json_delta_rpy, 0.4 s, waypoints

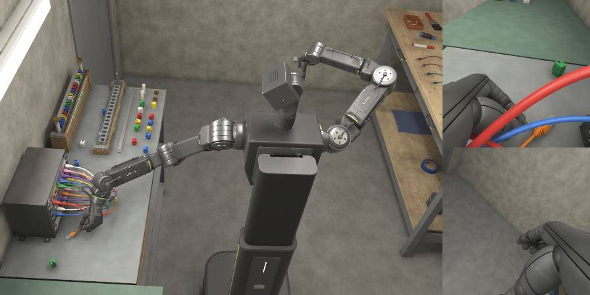R 545 -159 353, 0 0 -100, 100 0 0, 81, tips 13 -10 103, 18 89 104, 3 90 105, -11 90 102, -24 88 86. L -109 738 41, -16 64 -75, 89 42 17, 0, tips 12 -34 104, 14 -44 106, 6 -37 59, -8 -34 53, -18 -33 48. Base. Camera -1159 343 1588, 70 -7 -71, -2 -100 8

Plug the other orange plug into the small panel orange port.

{"right": {"position": {"x": -0.2, "y": 0.0, "z": 0.2}, "rotation": {"roll": -0.1, "pitch": 0.0, "yaw": 0.0}}, "left": {"position": {"x": -8.1, "y": 18.4, "z": -9.2}, "rotation": {"roll": 0.4, "pitch": -0.5, "yaw": -1.0}, "thumb": {"thumb_x": 0.7, "thumb_y": -3.4, "thumb_z": -0.9}, "index": {"index_x": 1.0, "index_y": 4.5, "index_z": -1.0}, "middle": {"middle_x": 0.0, "middle_y": 0.0, "middle_z": -0.5}, "ring": {"ring_x": 0.0, "ring_y": 0.0, "ring_z": -1.0}, "little": {"little_x": 0.0, "little_y": -1.0, "little_z": -1.0}}, "base": {"forward": 0.1, "left": -0.1, "turn_left": 0.0}}
